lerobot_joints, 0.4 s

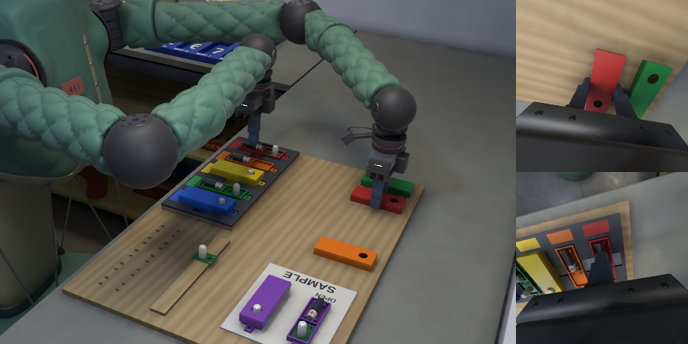R joints 99 29 -90 120 -82 89 -82, 592 31 878, 0 0 -100, 12 99 0, 0. L joints 98 13 -97 71 98 -87 50, 913 -69 848, 0 0 -100, 12 99 0, 41. Torso joints 471. Camera 1012 -1268 1579, -26 83 -50, 95 32 4
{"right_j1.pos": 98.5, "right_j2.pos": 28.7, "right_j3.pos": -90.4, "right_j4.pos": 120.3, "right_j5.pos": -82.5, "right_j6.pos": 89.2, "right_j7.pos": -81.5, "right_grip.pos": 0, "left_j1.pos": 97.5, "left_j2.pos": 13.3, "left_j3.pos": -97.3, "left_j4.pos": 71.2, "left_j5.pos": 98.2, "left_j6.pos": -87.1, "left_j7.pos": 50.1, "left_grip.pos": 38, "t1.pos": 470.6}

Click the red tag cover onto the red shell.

{"right_j1.pos": 98.0, "right_j2.pos": 28.7, "right_j3.pos": -90.8, "right_j4.pos": 120.4, "right_j5.pos": -83.2, "right_j6.pos": 88.8, "right_j7.pos": -81.5, "right_grip.pos": 0, "left_j1.pos": 97.5, "left_j2.pos": 13.3, "left_j3.pos": -97.3, "left_j4.pos": 71.2, "left_j5.pos": 98.2, "left_j6.pos": -87.0, "left_j7.pos": 50.1, "left_grip.pos": 28, "t1.pos": 470.5}
